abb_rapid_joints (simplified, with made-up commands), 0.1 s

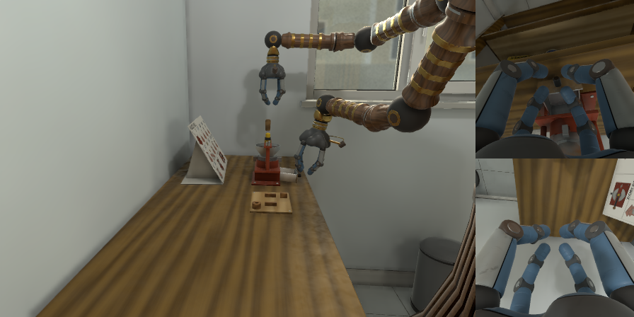R joints 57 79 -85 77 78 -92 39, 762 -492 322, 0 0 -100, 94 -34 0, 28, tips 0 -24 179, 24 0 179, 0 24 179, -24 -1 179. L joints -70 34 26 65 -26 -88 9, 536 -313 53, 23 5 -97, -77 62 -15, 36, tips 0 28 179, 28 0 179, 0 -28 178, -28 0 178. Torso joints 523. Base. Camera 257 990 420, 41 -88 -24, -91 -42 0
T_ROB_R: MoveAbsJ [56.8,78.7,-85.0,76.8,77.8,-92.2,39.3], v10, fine, tool0;
T_ROB_R: g_MoveTo 28.3;
T_ROB_R: Set_thumb [0.0,-23.9,178.8];
T_ROB_R: Set_index [23.8,0.2,178.6];
T_ROB_R: Set_middle [0.0,24.0,179.3];
T_ROB_R: Set_ring [-24.4,-0.5,178.8];
T_ROB_L: MoveAbsJ [-70.5,33.6,26.4,64.6,-26.1,-88.1,8.6], v10, fine, tool0;
T_ROB_L: g_MoveTo 36.2;
T_ROB_L: Set_thumb [0.0,28.1,178.8];
T_ROB_L: Set_index [28.2,-0.2,178.6];
T_ROB_L: Set_middle [0.3,-27.7,178.4];
T_ROB_L: Set_ring [-28.1,-0.1,178.4];
Set_torso [523.4];
Set_base [0.0,0.0,0.0];

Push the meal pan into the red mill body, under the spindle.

T_ROB_R: g_MoveTo 28.1;
T_ROB_R: Set_thumb [0.0,-23.7,178.8];
T_ROB_R: Set_index [24.2,0.6,179.0];
T_ROB_R: Set_middle [0.1,23.9,179.3];
T_ROB_R: Set_ring [-24.3,-0.5,178.8];
T_ROB_L: MoveAbsJ [-71.7,34.0,26.9,61.6,-30.4,-85.6,22.5], v150, fine, tool0;
T_ROB_L: g_MoveTo 36.3;
T_ROB_L: Set_thumb [0.0,28.8,179.3];
T_ROB_L: Set_index [28.7,-0.2,178.5];
T_ROB_L: Set_middle [0.3,-27.9,178.5];
T_ROB_L: Set_ring [-27.9,-0.1,178.4];
Set_base [0.2,-0.1,0.0];
